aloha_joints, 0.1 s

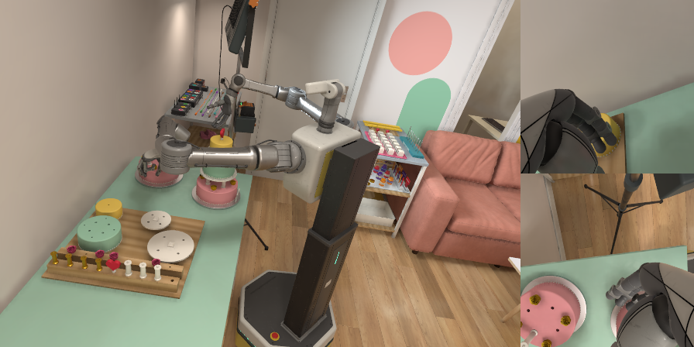R joints 88 36 -67 64 -71 75 -42, 703 72 340, 7 91 -41, -3 -41 -91, 104, tips 9 -10 133, 25 112 135, 6 113 135, -11 113 131. L joints 57 84 -58 103 -127 89 -82, 586 494 179, 3 4 -100, -45 -89 -5, 36, tips 14 -25 134, 25 -77 136, 7 -77 135, -11 -44 71. Torso joints 730. Base. Camera -629 1175 1027, 56 -66 -50, -70 -70 15
[0.999, 1.461, -1.013, 1.802, -2.223, 1.553, -1.431, 0.34, 0.014, -0.025, 0.134, 0.025, -0.077, 0.136, 0.007, -0.077, 0.135, -0.011, -0.044, 0.071, 1.534, 0.623, -1.168, 1.111, -1.238, 1.306, -0.728, 1.00, 0.009, -0.010, 0.133, 0.025, 0.112, 0.135, 0.006, 0.113, 0.135, -0.011, 0.113, 0.131, 0.730, 0.000, 0.000, 0.000]

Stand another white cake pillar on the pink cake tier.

[0.930, 1.581, -1.010, 1.900, -2.183, 1.540, -1.349, 0.34, 0.014, -0.025, 0.134, 0.025, -0.076, 0.135, 0.007, -0.077, 0.135, -0.011, -0.043, 0.071, 1.534, 0.623, -1.169, 1.111, -1.238, 1.305, -0.727, 1.00, 0.009, -0.010, 0.133, 0.025, 0.112, 0.135, 0.007, 0.113, 0.135, -0.011, 0.113, 0.131, 0.730, 0.000, 0.000, 0.000]
